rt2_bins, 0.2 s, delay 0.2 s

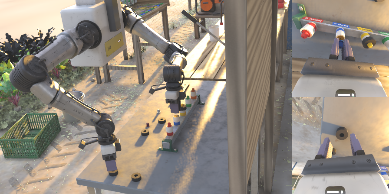R 246 -507 54, 0 0 -100, -46 89 0, 52. L 423 -163 130, 0 0 -100, 5 100 0, 12. Camera 855 -1532 837, -35 85 -40, 94 33 -12

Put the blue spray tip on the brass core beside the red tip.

0 128 128 128 128 128 128 114 127 129 119 128 128 128 229
